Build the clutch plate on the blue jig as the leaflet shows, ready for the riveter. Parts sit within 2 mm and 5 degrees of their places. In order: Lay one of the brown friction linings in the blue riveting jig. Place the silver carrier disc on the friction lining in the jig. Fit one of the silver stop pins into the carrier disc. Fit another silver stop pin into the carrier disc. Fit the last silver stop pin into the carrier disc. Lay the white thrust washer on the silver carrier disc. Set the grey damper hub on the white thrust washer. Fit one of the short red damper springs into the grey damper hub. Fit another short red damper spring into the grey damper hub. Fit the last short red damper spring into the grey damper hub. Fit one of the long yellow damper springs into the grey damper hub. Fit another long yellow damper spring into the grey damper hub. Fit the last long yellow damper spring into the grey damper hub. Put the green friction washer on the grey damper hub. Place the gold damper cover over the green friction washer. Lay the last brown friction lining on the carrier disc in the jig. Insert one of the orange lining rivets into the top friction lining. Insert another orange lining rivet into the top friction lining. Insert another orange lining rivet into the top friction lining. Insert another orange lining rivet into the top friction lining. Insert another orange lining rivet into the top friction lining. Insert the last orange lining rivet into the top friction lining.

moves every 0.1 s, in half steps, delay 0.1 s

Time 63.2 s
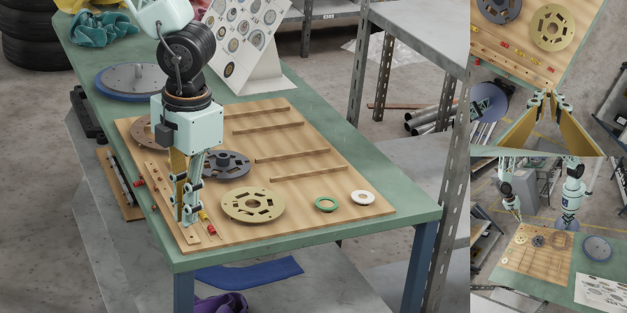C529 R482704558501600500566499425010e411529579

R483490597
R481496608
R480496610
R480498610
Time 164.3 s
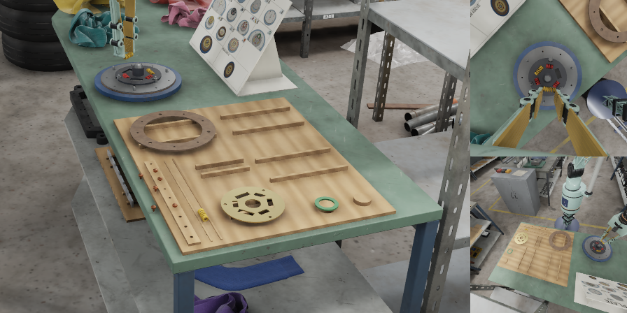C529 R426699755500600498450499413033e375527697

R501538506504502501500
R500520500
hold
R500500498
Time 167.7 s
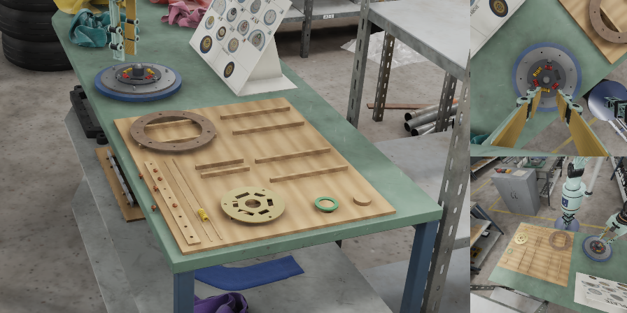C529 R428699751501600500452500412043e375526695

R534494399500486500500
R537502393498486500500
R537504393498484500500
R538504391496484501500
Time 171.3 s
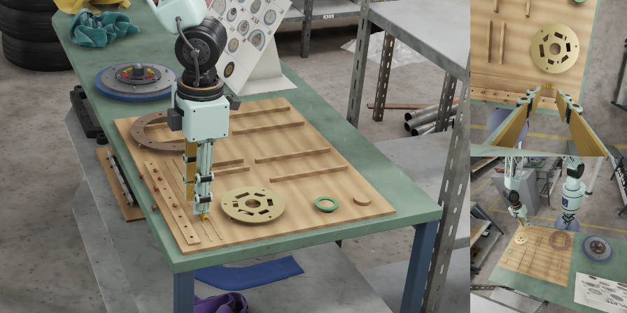C529 R487710580499600501536501407043e417532592

hold
R500514502
R500528502498500498500
R500534502
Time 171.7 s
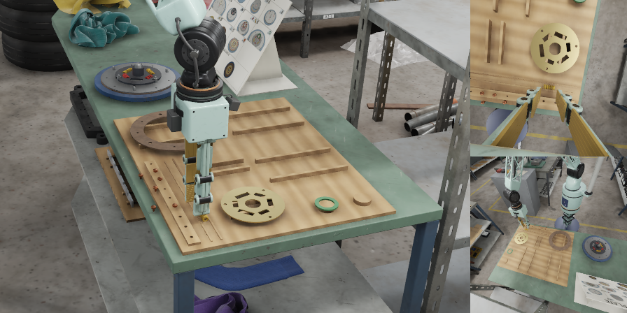C529 R487712580500600500536500407043e417532592

R500524502
R500514500
hold
hold
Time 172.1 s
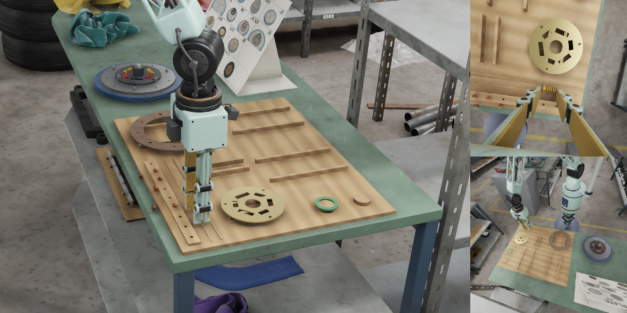C529 R487717581501600500536499407043e420535592

hold
R500500500500500500460
R500500500500500500460
R500500500500500500460
R498500500500500500465
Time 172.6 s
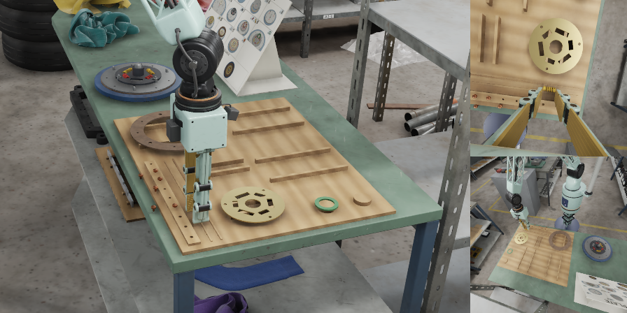C529 R487716580501600500536499407033e420535592

hold
R500500500
hold
hold
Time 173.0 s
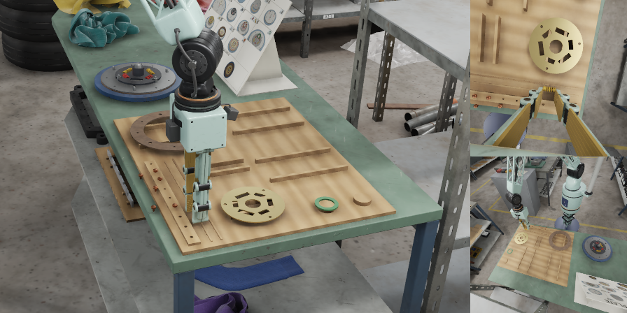C529 R487716580501600500536499407033e420535592

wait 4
R500486500
R500468502
R496446511500498500500
R493438525500494502500
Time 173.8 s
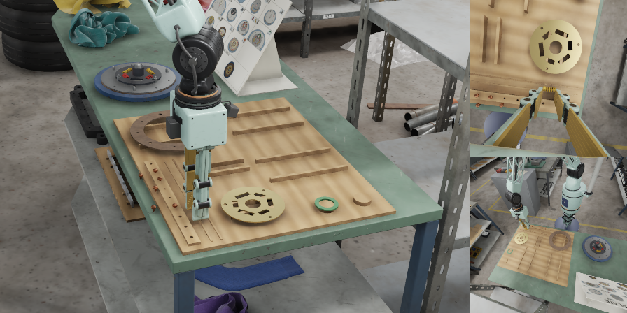C529 R487714581501600500536499407033e418533592

R484444548500490502500
R478460569500486502500
R470480590500482502500
R467490604502478502500
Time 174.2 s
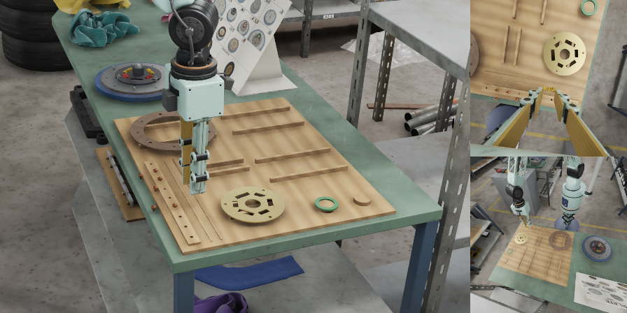C529 R484703590501600499542499409033e411525599

R466496609502476502500
R464496609504476503500
R464496609504476503500
R464498609504476503500
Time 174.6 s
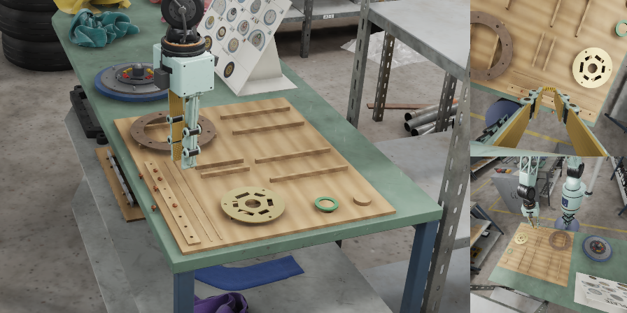C529 R477701611501600498557498418033e407521612

R464498611504476503500
R466498611504476501500
R466496611504476501500
R464496611504476503500
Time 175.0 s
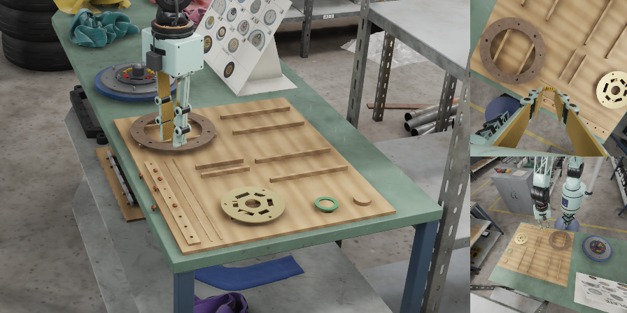C529 R469700637501600498571498430033e402518630

R464496611504476503500
R464498611504476503500
R464498611504476503500
R464498611504476501500
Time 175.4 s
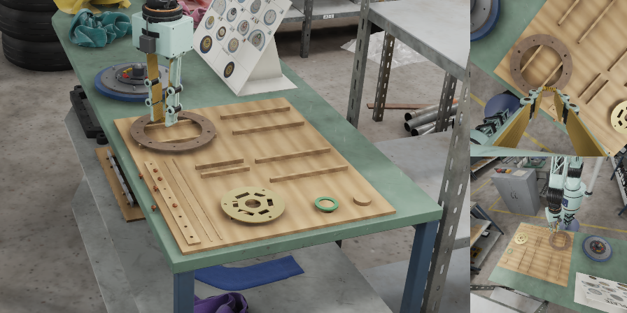C529 R462700657501600498581498442033e398517640

R466496609504476501500
R466496611505476503500
R466498611505476503500
R466498611504476503500
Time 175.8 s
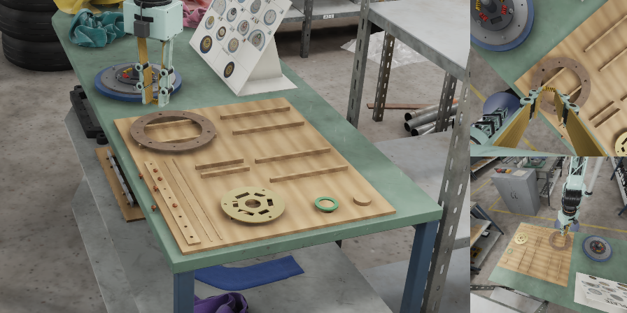C529 R455699680501600498590498456033e393517653

R464498611504476501500
R464498611504476501500
R464498611504476501500
R466496611504476503500
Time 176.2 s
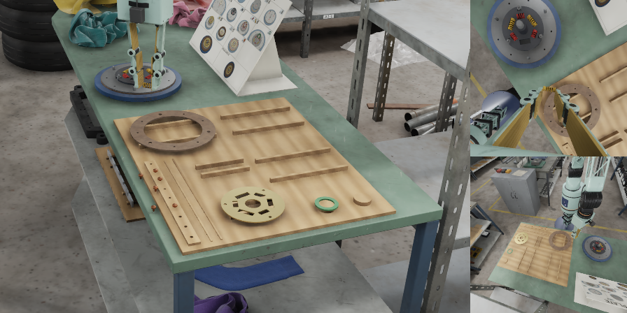C529 R448698702501600498596499473033e388518667

R466496611504476503500
R466498609504478503500
R470502598504480501500
R473508582504482501500
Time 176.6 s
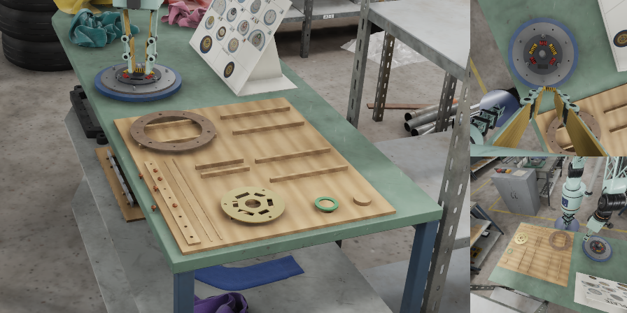C529 R440698728500600498600500491033e382522682

R482524558506488501500
R491540535504494501500
R497546516504496501500
R499538506
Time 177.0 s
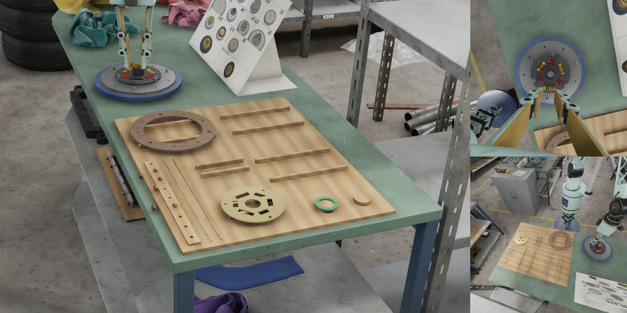C529 R436702738500600499600500498033e382526688

R500520498
hold
R500500500
hold
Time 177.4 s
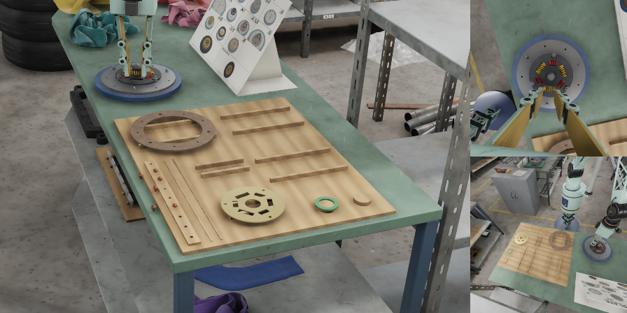C529 R436707738500600500600500499033e384528690

hold
hold
hold
R500508498500502500500
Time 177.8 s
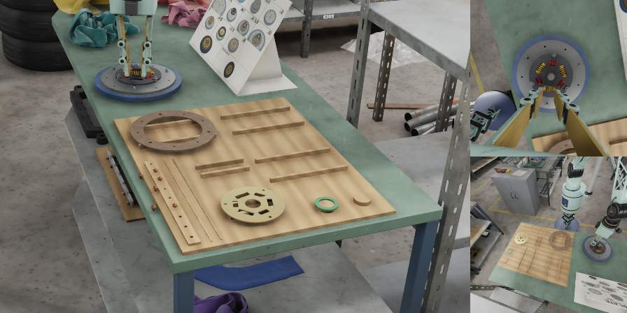C529 R436707739500600500600500499033e384528690

R501516496
R501520496
R498516498
R498514500
